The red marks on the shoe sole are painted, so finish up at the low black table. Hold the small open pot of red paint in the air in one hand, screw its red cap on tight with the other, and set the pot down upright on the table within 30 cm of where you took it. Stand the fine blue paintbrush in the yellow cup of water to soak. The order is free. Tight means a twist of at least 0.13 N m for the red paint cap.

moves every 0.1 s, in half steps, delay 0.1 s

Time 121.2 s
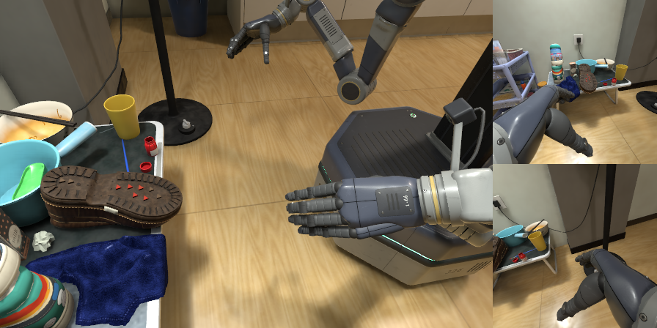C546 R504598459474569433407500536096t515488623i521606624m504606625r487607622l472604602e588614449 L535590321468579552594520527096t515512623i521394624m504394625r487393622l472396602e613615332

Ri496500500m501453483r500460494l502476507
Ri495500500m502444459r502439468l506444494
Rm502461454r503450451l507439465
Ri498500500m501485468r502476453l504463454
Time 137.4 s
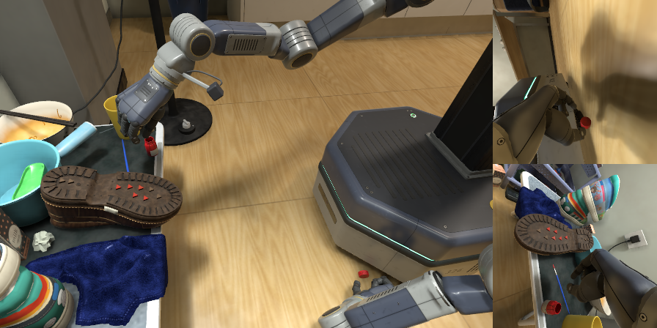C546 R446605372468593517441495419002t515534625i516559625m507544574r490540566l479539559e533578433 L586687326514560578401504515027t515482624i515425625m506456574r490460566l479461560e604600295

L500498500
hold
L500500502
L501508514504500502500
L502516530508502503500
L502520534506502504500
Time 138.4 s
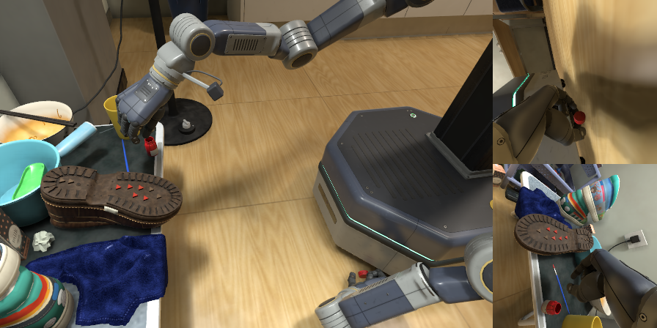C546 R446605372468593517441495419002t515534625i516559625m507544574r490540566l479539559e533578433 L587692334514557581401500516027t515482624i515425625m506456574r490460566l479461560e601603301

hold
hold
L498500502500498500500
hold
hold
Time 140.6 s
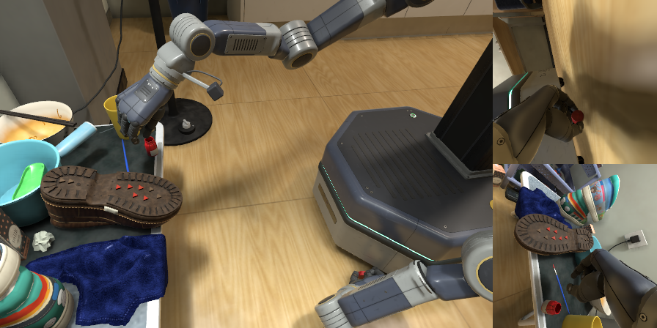C546 R446605372468593517441495419012t515528626i516567627m506543581r490540566l479539559e533578433 L586693335513557581401500516010t515470624i516435625m506456565r490459557l479460552e601604301

Rt500461498i506533499m498555545 Lm500499498r499499499l500499499
Rt501471495i505526496m501553528
Ri506516496m502535508
Rm502518500 Lr500498499l500499499
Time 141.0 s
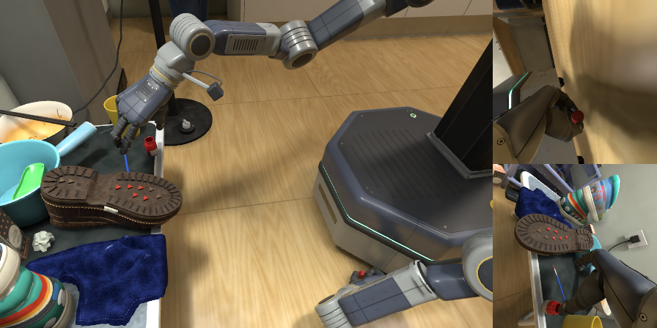C546 R446605372468593517441495419093t515490623i521600626m506597626r490540566l479539559e533578433 L586693335513557581401500516011t515470624i516435625m506455563r490459557l478459552e601604301

hold
Rt500499500
Rt500512501i500496500m500493499 L500496496
Rt500518502i500489501m500488500 L495486486
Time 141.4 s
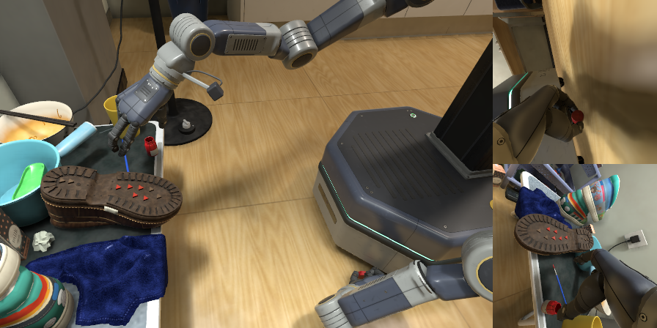C546 R446605372468593517441495419096t515490623i523601626m506605626r490540566l479539559e533578433 L586693335513557581401500516011t515470624i516435625m506455563r490457556l478458551e601603301

Rt500516501i500491500m500489500 L490474475
Rt500513500m500488500 L483460461
R502498502498502500500t500511500i501494499m500488500 L477448451498502502500e503474460
R502498506492506501500t500510500i501491499m500488500 L464438446490508507500
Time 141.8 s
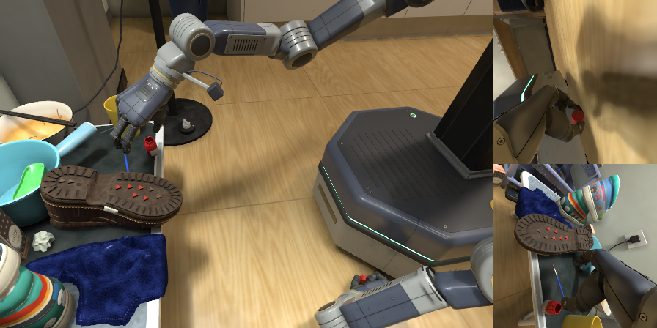C546 R446605372468593517441494420064t515510624i523591626m506588625r490540566l479539559e533578433 L583685327513557581401500516011t515470624i516435625m506455563r490457556l478458551e603600295

R505500510486512501500t500504500i500490500m500489500 L457434453483512509500
R507502514480520501500t500503500i500490500m500495500 L454444469477516512500
R509504517476524500500i500495500m500496500 L457456483473518516500
R509506517472524500500t500499500i500500499m500499500 L457460491473520516500
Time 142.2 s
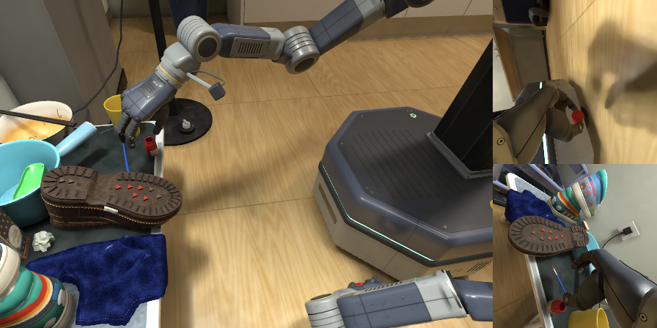C546 R448605374470595508431484430048t515516624i524578626m506579625r490540566l479539559e537584436 L573673319516571568404494528011t515470624i516435625m506455563r490457556l478458551e603593287

R509504517472524502500t500506499i500498499m500495499r500500499l500500499 L457462493473520516500e477472479
R509506517472526502500t499500500i500499500m500499500r500500499l501500500 L458464495473520516500e471472482
R509504519472526500500t500507499i500495500m500497499l500500499 L459466493471518516500e471474486
R511506517474524500500t500498500i500499500m500502500r500500501l500500501 L459464493473518516500e467474490
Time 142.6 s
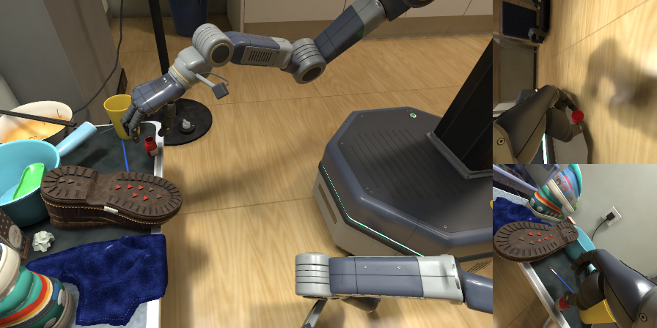C546 R449607378469595493419470449043t515518624i524577625m506576625r490540565l479539559e544593439 L564666316515586549410491543011t515470624i516435625m506455563r490457556l478458551e597587283

R511506517474524502500 L460464495473520516500
R511506517472526502500 L460466495473520516500
R509506517472526500500 L460466495473518516500
R511506515472524500500 L459466493471518516500
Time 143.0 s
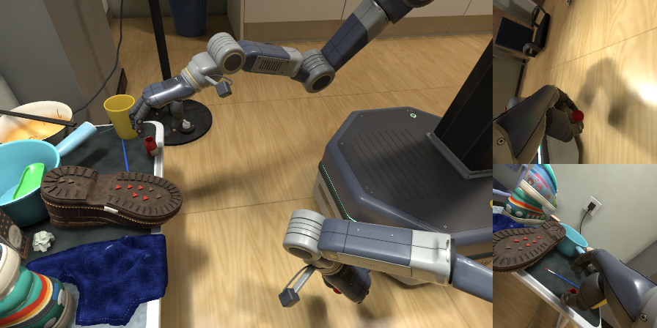C546 R451608381466592479412461473045t515517624i524577625m506577625r490540566l478539560e552600439 L555659314510595529419491558011t515470624i516435625m506455563r490457556l478458551e590582282

R511506517474524500500 L459466493471520516500
R511506517474526500500 L462466494473520516500
R511506517472526502500 L462466496473520518500
R511508517472526502500 L462464500475522518500e477498514
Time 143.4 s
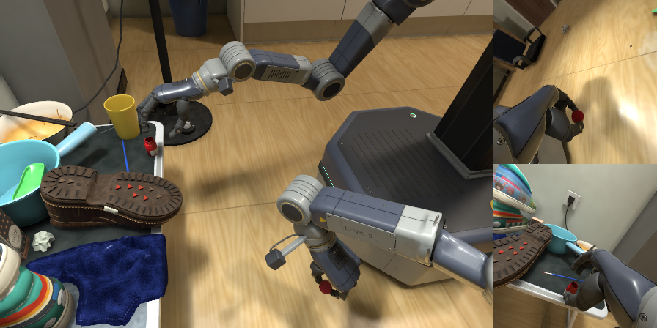C546 R454609384461586468409458498045t515517624i524577625m506577625r490540566l478539560e561605438 L546652312501600507430496571011t515470624i516435625m506455563r490457556l478458551e582577283

R511508515474526500500 L462462506479524517500e487508515
R511508515474524500500 L463462514483526519500e485502511
R511508515472524502500 L463462520487528521500e482490505
R511506517472526502500 L468462526491530521500
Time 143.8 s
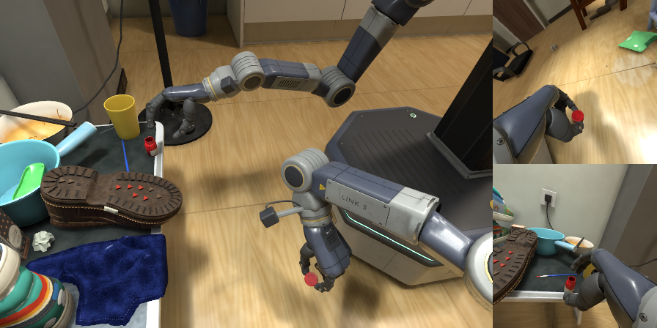C546 R456611387454578459411460524045t515517624i524577625m506577625r490540566l478539560e568609437 L537644314487599495445496584011t515470624i516435625m506455563r490457556l478458551e578577285

R511506515472526500500 L470462528495532520500
R511508515472526500500 L468462530495532520500
R511506515472526502500 L468460530495532520500
R511506515472526502500 L468460528495532518500e478470499
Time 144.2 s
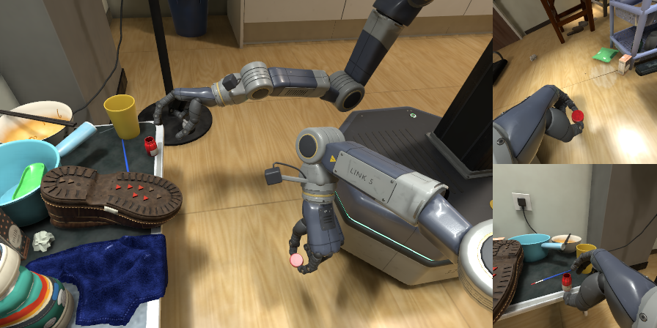C546 R458612390444569453419467548045t515517624i524577625m506577625r490540566l478539560e575611435 L529635321471596497468493594011t515470624i516435625m506455563r490457556l478458551e574572285

R511508515472524500500 L468462528495532518500e480470499
R511508515472524500500 L468462530495532520500e482470499
R511506513472526500500 L468462530495532520500
R513508513472526500500 L468462528495532520500
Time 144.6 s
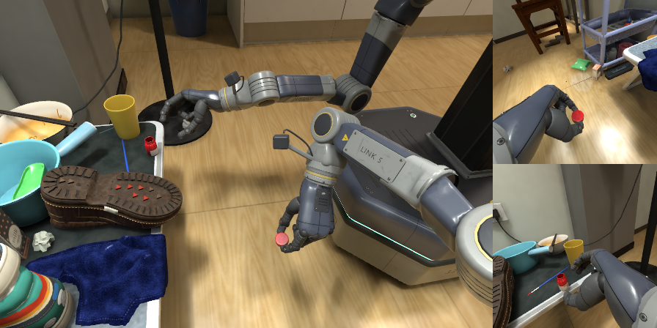C546 R459614393435558451430480568045t515517624i524577625m506577625r490540566l478539560e579612434 L521627327457590502493494600011t515470624i516435625m506455563r490457556l478458551e570566285

R511508513472526500500 L470462528497532520500e500490496
R507508514472526502500 L472460532497532518500e512510495
R500512506476524502500 L474458536497532518500e516522497
R484520493480518499500 L481456541497534516500e516522499
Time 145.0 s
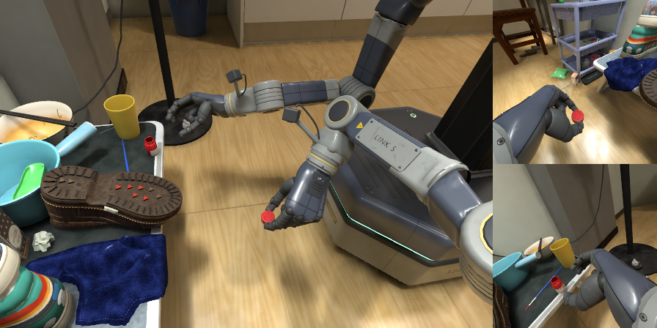C546 R460616396426548454444494583045t515517624i524577625m506577625r490540566l478539560e581613432 L514618335447584512518497598011t515470624i516435625m506455563r490457556l478458551e571566284

R469526484486512499500 L491452551497536512500e504506500
R467522482 L502446560497536508500e488484503
R475514486498502500500 L508444568498536506500e476472508
R488504493 L513444571498538504500
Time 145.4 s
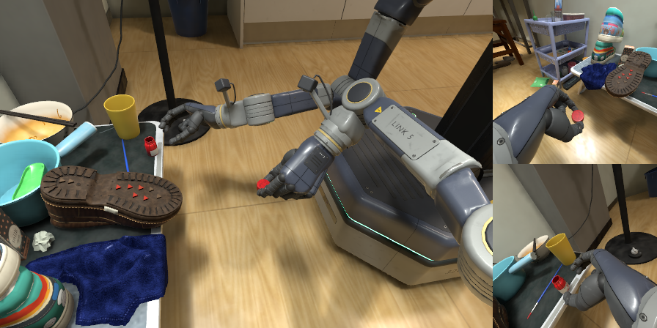C546 R454620393423545455449500586045t515516624i524577625m506577625r490540566l478539560e575610429 L514607348446581525543501590011t515470624i516435625m506455563r490457556l478458551e569564285

L515444571498538502500
L517444573498538500500e473470516
L517444573498538502500e471464518
L515444571498536502500e471466522
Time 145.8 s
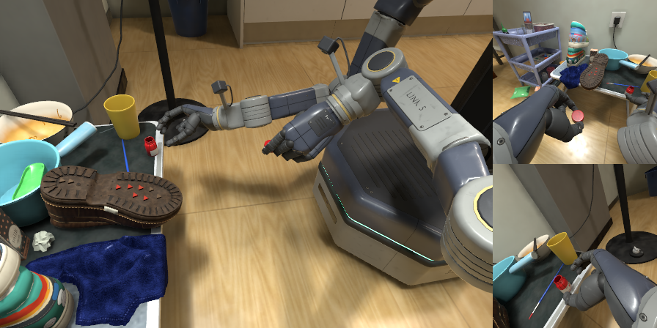C546 R453620392423545455449500586045t515516624i524577625m506577625r490540566l478539560e574610428 L518595364454581538567503574011t515470624i516435625m506455563r490457556l478458551e563558288

L514448567498534502500e475472520
L511458553498528502500
R500500500 L510470537500520500500
L505484520500510500500
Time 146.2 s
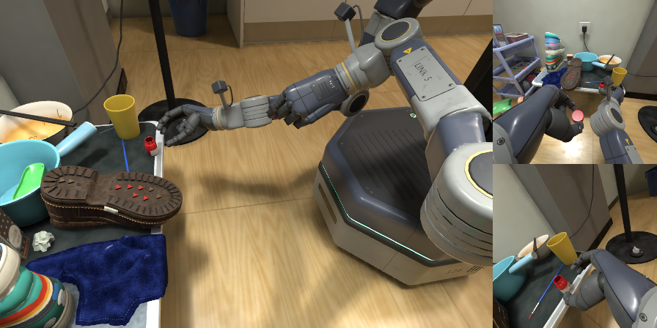C546 R453621392423545455449500586045t515517624i524577625m506577625r490540566l478539560e574610428 L520586376463581545581505559011t515470624i516435625m506455563r490457556l478458551e559553292

hold
Lt503482495i502519494
hold
hold
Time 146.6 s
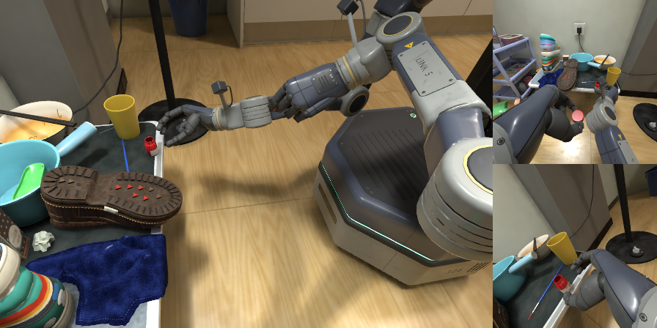C546 R453621392423545455449500586045t515517624i524577625m506577625r490540566l478539560e574610428 L521585377463581545582505558011t516471624i515435625m506455563r490457556l478458551e558553292

R488506493
R475514486
R471516482
R473514484
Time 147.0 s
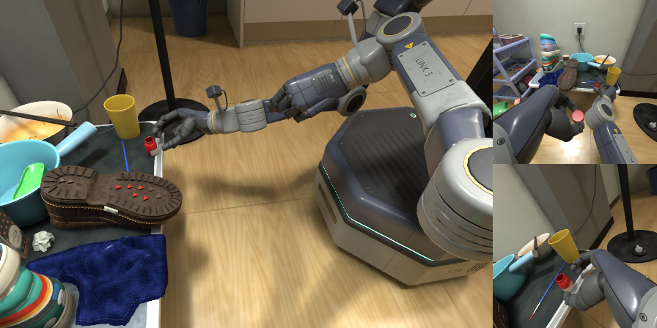C546 R449623390423545455449500586045t515516624i524577625m506577625r490540566l478539560e570608426 L520585377463581546582505558011t516471624i515435625m506455563r490457556l478458551e558553292

R477512487
R483510491
R492504495
hold
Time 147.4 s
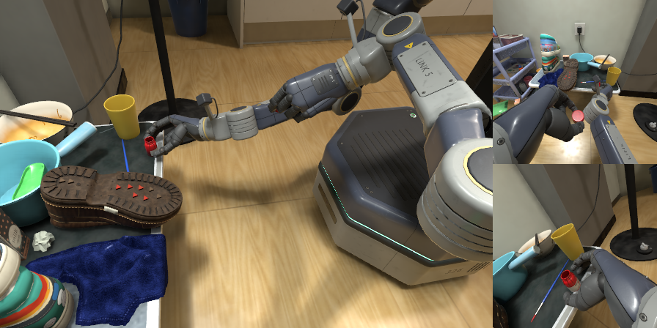C546 R445625387423545455449500586045t515517624i524577625m506577625r490540566l478539560e566606424 L520585377463581546582505558011t516471624i515435625m506455563r490457556l478458551e558553292

Lt500482494i503518494
hold
Rt500504500i500497500m500496500
Rt500512500i500489500m500489500
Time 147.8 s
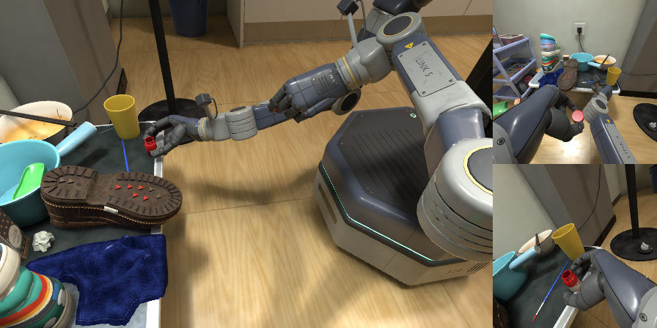C546 R445625387423545455449500586044t515517624i524576625m506576625r490540566l478539560e566606424 L521585377463581546582505558011t515471624i515435625m506455563r490457556l478458551e558553292

Rm500489500
Rt500510500i500489500m500488500
Rt500509500i500491500m500495500
Rt500503499i499499500m500498499r500500499
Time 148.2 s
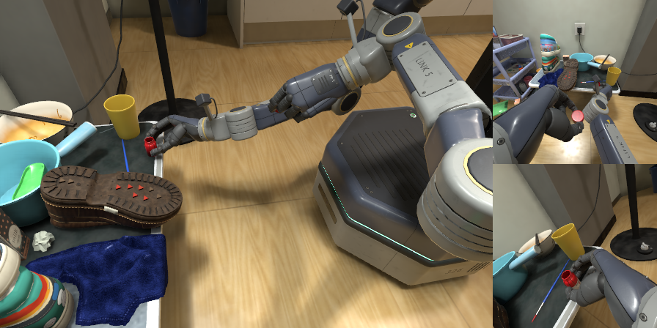C546 R445625387423545455449500586024t515526625i524565626m506565626r490540566l478539560e566606424 L521585377463581546582505558011t515471624i515435625m506455563r490457556l478458551e558553292

Rt501516495i498495498m500494497r500500497l501500498
Rt503528489i498489495m499488494l501500497
R500496500t503531487i498486494m499485493r500500497
R500484500t503531488i498483495m499483493r500500497l501500497
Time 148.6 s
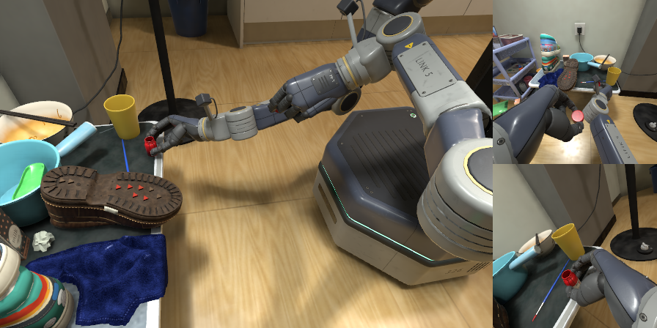C546 R445625387423546455449500586021t515529624i523565625m506565625r490540563l479539557e566606424 L520585377463581546582505558011t515471624i515435625m506455563r490457556l478458551e558553292

R502466500500498500500i498483495r500500497
R510448501500492500500r500500497l500500498
R520440505500486500500t503531487r500500497l500500498
R533452510502476500500
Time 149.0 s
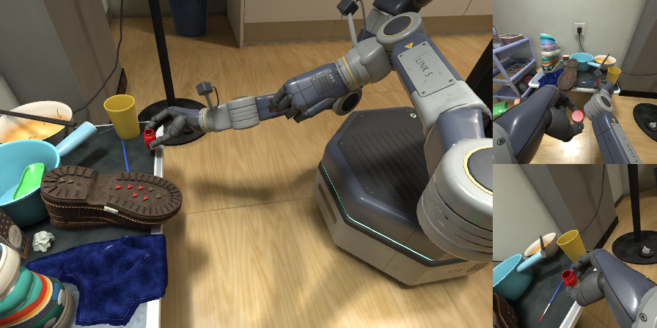C546 R447616388426546451445500583021t515529624i524565625m505565625r490540560l479539555e568607426 L520585377463581546582505558011t515471624i515435625m506455563r490457556l478458551e558553292

R543474511504466500500r500501497l500501498
R549486511502464500500
R551490511502464500500
R551492511502462500500r499501499l500501498
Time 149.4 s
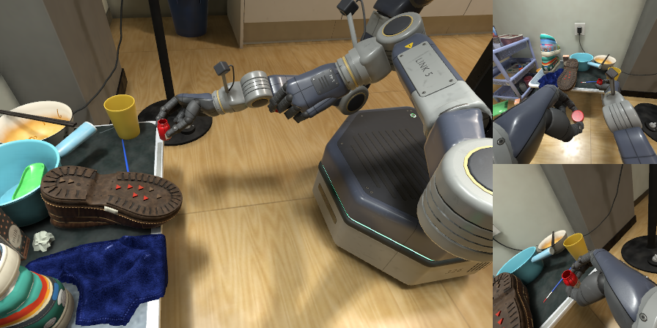C546 R458612389441547435425499567021t515529624i524565625m505565625r490541557l479540553e577612434 L521585377463581546582505558011t515471624i515435625m506455563r490457556l478458551e559553292

R549494509502462500500
R549494509504462500500
R549494509504462500500r500502499l500501500
R549494509502462500500
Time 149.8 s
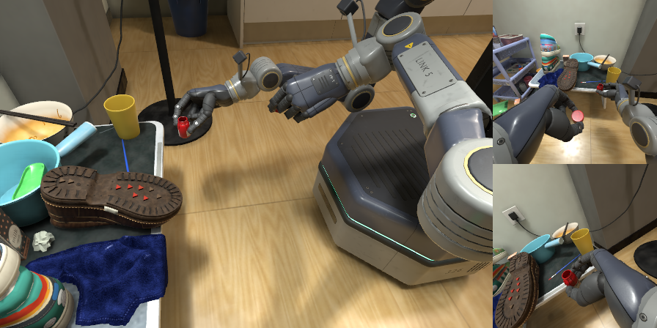C546 R469611391461549422410498544021t515529624i524565625m505565625r490542556l478541551e584614440 L520585377463581546582505558011t515471624i515435625m506455563r490457556l478458551e559553292

R549494507502462500500
R549492507502462500500
R549492507502462500500t504532487i497482494m500483493
R549494507502462500500
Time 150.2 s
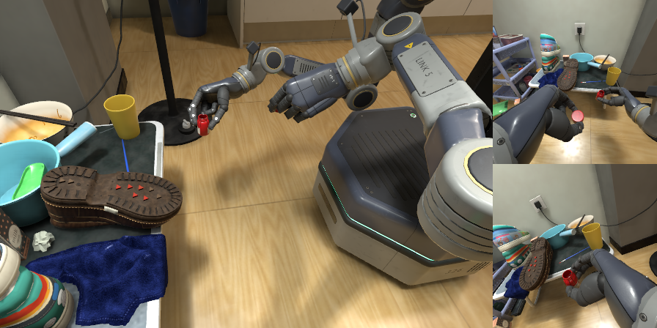C546 R481610392484551415402498517020t515529624i524565625m505564625r490543556l478542551e587614443 L520585377463581546582505558011t515471624i515435625m506455563r490457556l478458551e559553292

R549494507502462498500
R549494507504462498500
R547494507504462500500
R546494505502462500500
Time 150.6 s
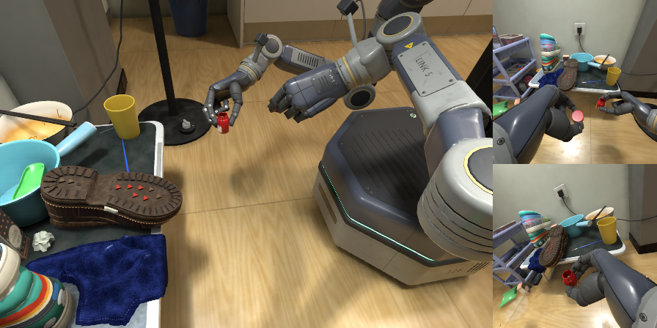C546 R492608394508553415401498489020t516529624i523565625m506563625r490543556l478542551e585614444 L520585377463581546582505558011t515471624i515435625m506455563r490457556l478458551e559553292

R548494505502462498500
R550494505504462498500
R550494501504464500500
R555494482502466500500
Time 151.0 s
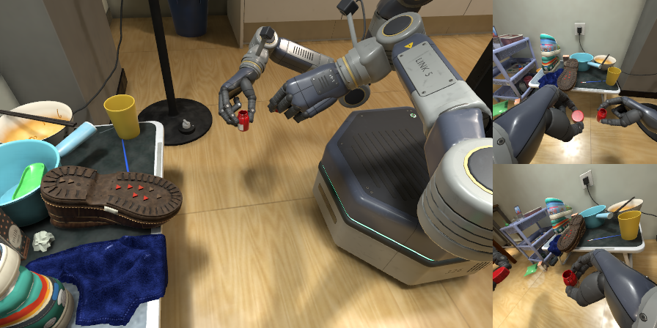C546 R504607395531554422407499463020t516529624i523565625m506563625r490543556l478542551e582613445 L520585377463581546582505558011t515471624i515435625m506455563r490457556l478458551e559553292

R558496464502472498500
R549498455502484498500
R533498456500494500500
R516498471
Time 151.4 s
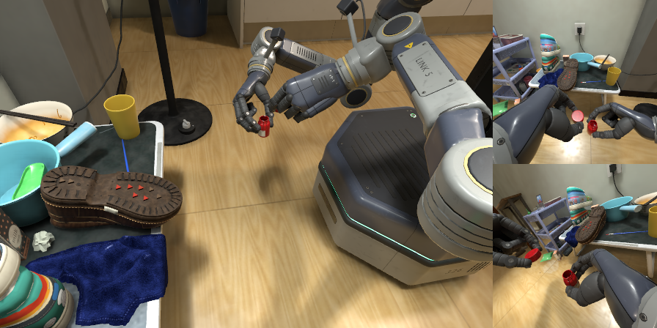C546 R514607386541555427413500450020t516529624i523565625m506563625r490543556l478542551e584614444 L521585377463581546582505558011t515471624i515435625m506455563r490457556l478458551e559553292

hold
R502498500
hold
hold
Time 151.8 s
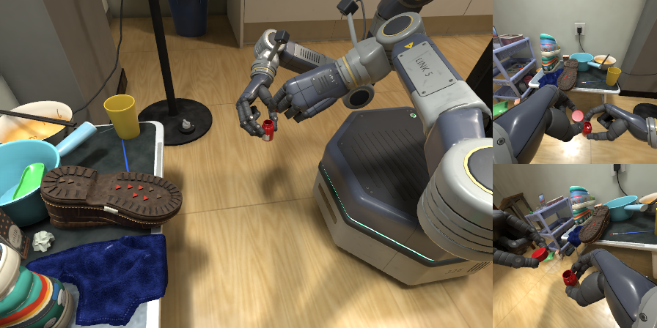C546 R515607385542554427413500450020t516529624i523565625m506563625r490543556l478542551e585614444 L520585377463581546582505558011t515471624i515435625m506455563r490457556l478458551e559553292

hold
hold
hold
hold
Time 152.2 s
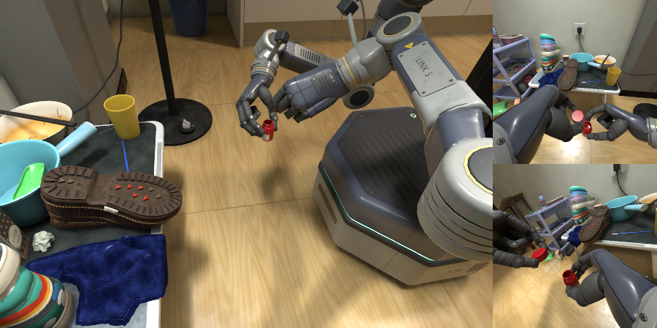C546 R515607385542554427413500450020t516529624i523565625m506563625r490543556l478542551e585614444 L520585377463581546582505558011t515471624i515435625m506455563r490457556l478458551e559553292

hold
hold
hold
hold
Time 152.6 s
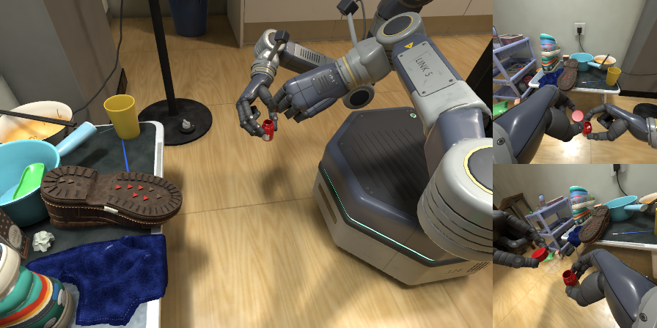C546 R515607385542554427413500450020t516529624i523565625m506563625r490543556l478542551e585614444 L520585377463581546582505558011t515471624i515435625m506455563r490457556l478458551e559553292

hold
hold
hold
hold
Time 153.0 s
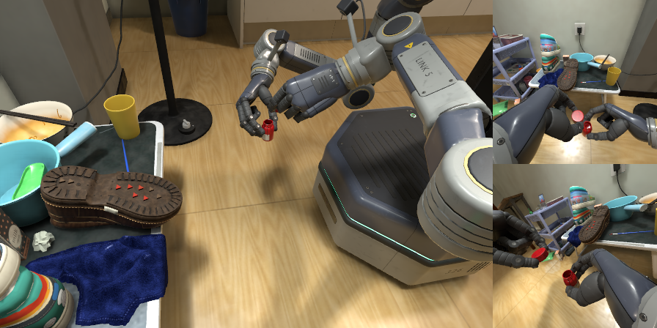C546 R515607385542554427413500450020t516529624i523565625m506563625r490543556l478542551e585614444 L520585377463581546582505558011t515471624i515435625m506455563r490457556l478458551e559553292

hold
hold
hold
hold
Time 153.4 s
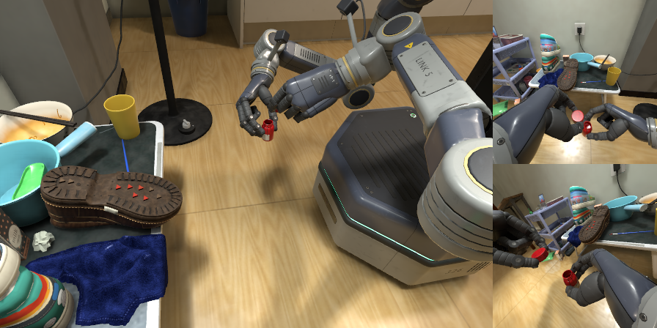C546 R515607385542554427413500450020t516529624i523565625m506563625r490543556l478542551e585614444 L520585377463581546582505558011t515471624i515435625m506455563r490457556l478458551e559553292

hold
hold
hold
hold
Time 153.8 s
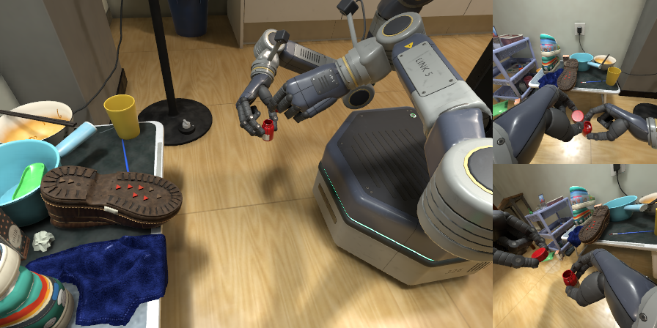C546 R515607385542554427413500450020t516529624i523565625m506563625r490543556l478542551e585614444 L520585377463581546582505558011t515471624i515435625m506455563r490457556l478458551e559553292

hold
hold
hold
hold
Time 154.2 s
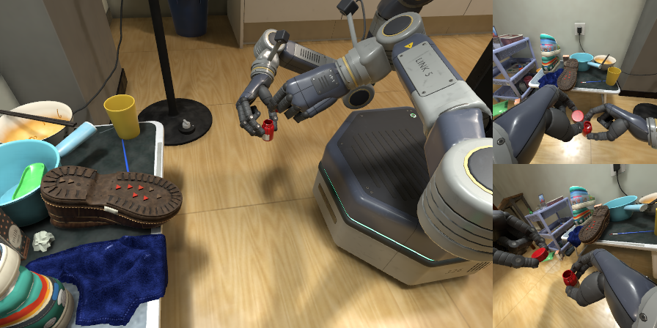C546 R515607385542554427413500450020t516529624i523565625m506563625r490543556l478542551e585614444 L520585377463581546582505558011t515471624i515435625m506455563r490457556l478458551e559553292

hold
hold
hold
hold
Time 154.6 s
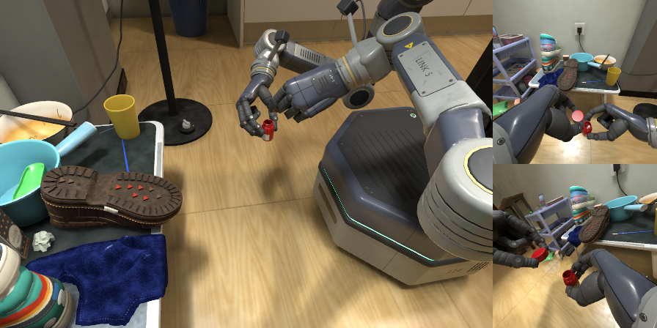C546 R515607385542554427413500450020t516529624i523565625m506563625r490543556l478542551e585614444 L520585377463581546582505558011t515471624i515435625m506455563r490457556l478458551e559553292

hold
hold
hold
hold
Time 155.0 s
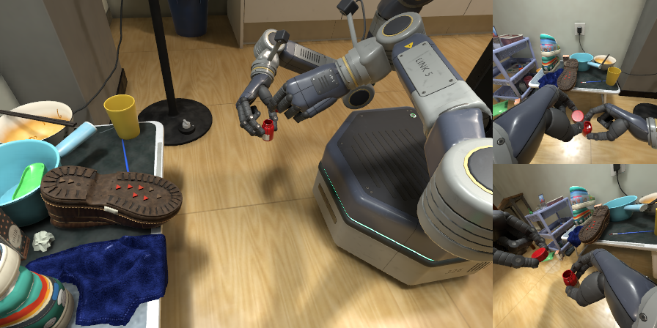C546 R515607385542554427413500450020t516529624i523565625m506563625r490543556l478542551e585614444 L520585377463581546582505558011t515471624i515435625m506455563r490457556l478458551e559553292

hold
hold
hold
hold
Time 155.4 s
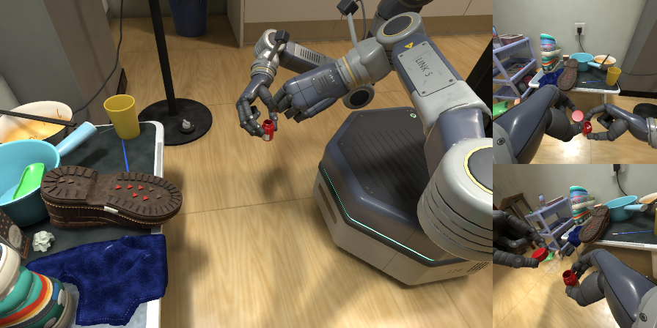C546 R515607385542554427413500450020t516529624i523565625m506563625r490543556l478542551e585614444 L520585377463581546582505558011t515471624i515435625m506455563r490457556l478458551e559553292

hold
hold
hold
hold
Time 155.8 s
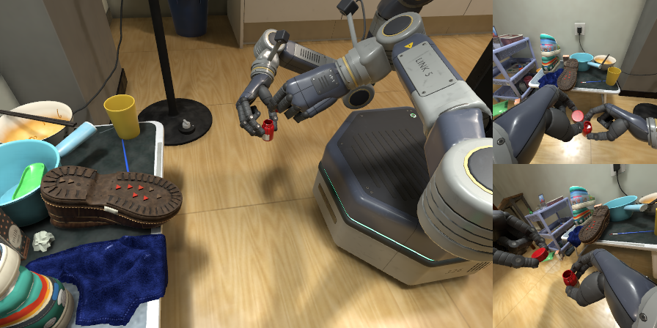C546 R515607385542554427413500450020t516529624i523565625m506563625r490543556l478542551e585614444 L520585377463581546582505558011t515471624i515435625m506455563r490457556l478458551e559553292

hold
Lt500482494
hold
hold
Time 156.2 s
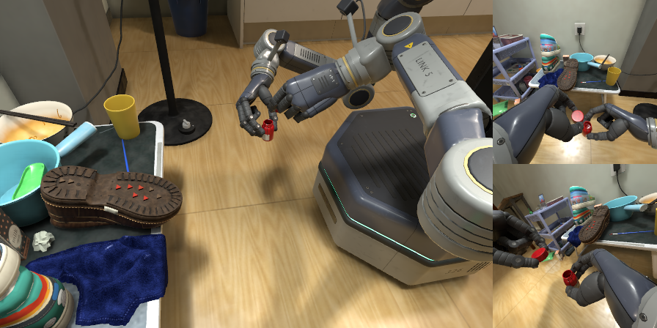C546 R515607385542554427413500450020t516529624i523565625m506563625r490543556l478542551e585614444 L520585377463581546582505558011t514470624i515435625m506455563r490457556l478458551e559553292

hold
L491512515500500498500
L482528527500500494500
R500500500 L480540529497500492500e482510527
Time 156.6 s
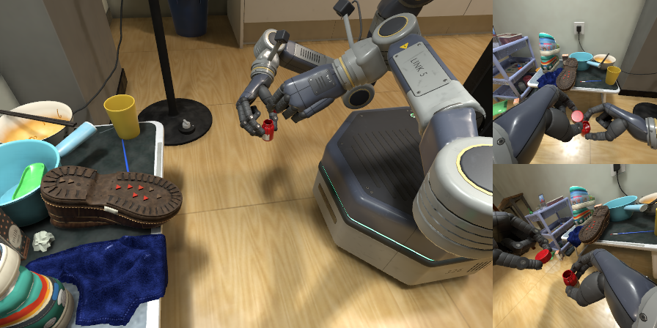C546 R515607385542554427413500450020t516529624i523565625m506563625r490543556l478542551e585614444 L518588380465582545582503558011t513470624i515435625m506455563r490457556l478458551e557554295

L485546523t503482494e487512523
L493540512500500498500
L498528504
L502514500
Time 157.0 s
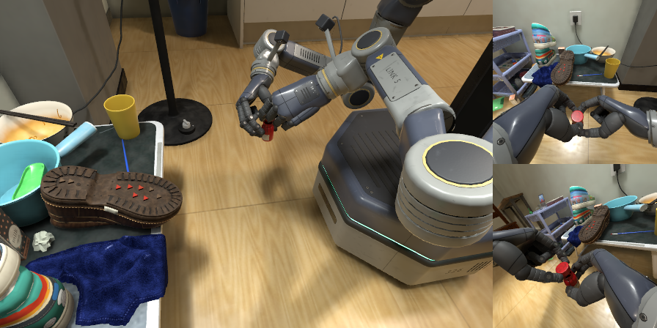C546 R515607385542554427413500450020t516529624i523565625m506563625r490543556l478542551e585614444 L516597383467583545582502558011t513470624i515435625m506455563r490457556l478458551e555557298

L502504500
hold
hold
L500500502500500498500
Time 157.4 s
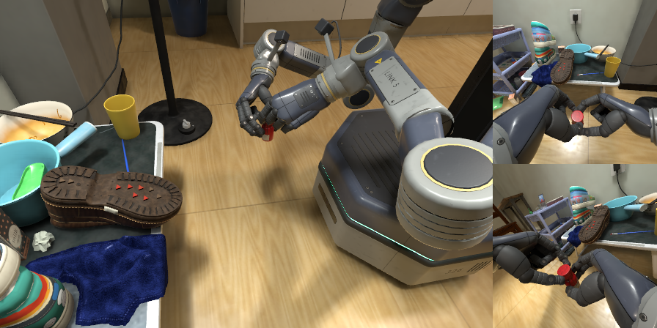C546 R515607385542554427413500450020t516529624i523565625m506563625r490543556l478542551e585614444 L516597383467583545582502558011t513470624i515435625m506455563r490457556l478458551e556558298

L498502502500500496500t504482494
L498504500
L502504498
L502504500
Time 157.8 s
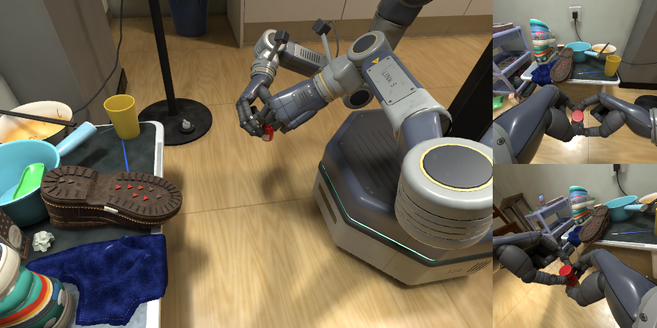C546 R515607385542554427413500450020t516529624i523565625m506563625r490543556l478542551e585614444 L516598383468584545582500558011t515471624i515435625m506455563r490457556l478458551e556558298

L500502502
L500502502
hold
L502502500
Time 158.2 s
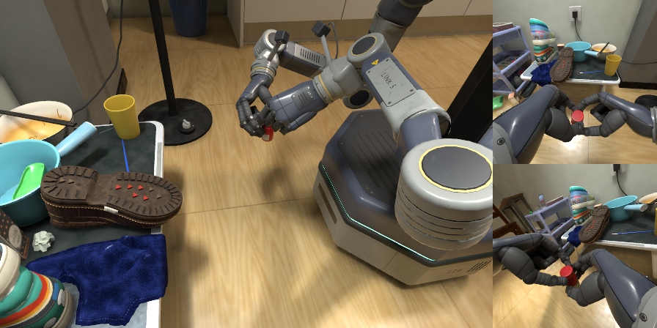C546 R515607385542554427413500450020t516529624i523565625m506563625r490543556l478542551e585614444 L516599383468584545582500558011t515470624i515435625m506455563r490457556l478458551e556558299

L502504500
hold
Rt503534486i498482494m500483493
hold
